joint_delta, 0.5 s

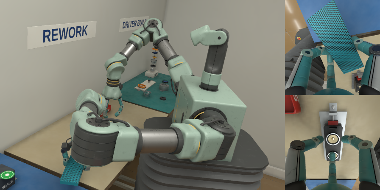R joints -34 132 15 127 -91 59 88, 374 -338 95, 0 -1 -100, -59 81 0, 51, tips 0 -33 147, 29 16 147, -29 16 147. L joints 99 31 -98 118 -118 99 52, 428 105 94, 5 0 -100, 100 -8 5, 38, tips 0 56 146, 6 -11 141, -7 -11 141. Torso joints 292. Base. Camera 321 923 689, -7 -93 -35, -99 2 14

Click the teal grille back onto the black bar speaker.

R571493487482550560414501t500500500i499499500m500500500 L500500500499500500499485t500454487i499527491m500526491
